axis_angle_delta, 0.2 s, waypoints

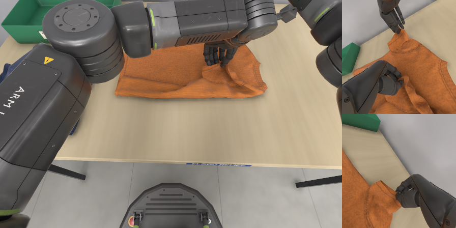R 757 -197 62, 1 0 -100, 89 46 1, 0, tips 16 50 121, 21 58 126, 4 52 124, -13 49 122, -27 51 109. L 553 -165 34, -11 -10 -99, -95 -29 13, 0, tips 17 -46 121, 22 -59 126, 4 -53 123, -13 -51 122, -28 -52 110. Base. Head 0 52. Camera 155 -2 435, 47 0 -88, 0 -100 0

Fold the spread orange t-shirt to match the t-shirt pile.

right position: 0.0 0.0 0.0; rotation: -0.99 0.12 -0.06 0.1; gripper: 0.0; thumb: 0.3 1.9 -1.1; index: -0.2 -2.0 -0.8; middle: 0.0 -0.4 -0.2; ring: 0.0 0.0 0.0; little: 0.0 0.0 0.0
left position: 0.6 -0.2 -0.5; thumb: 0.0 -0.8 -0.3; index: -0.2 1.2 -0.4; middle: 0.1 0.0 0.0; ring: 0.0 -0.3 0.0; little: 0.0 -0.4 0.0
base: 0.0 0.0 0.0
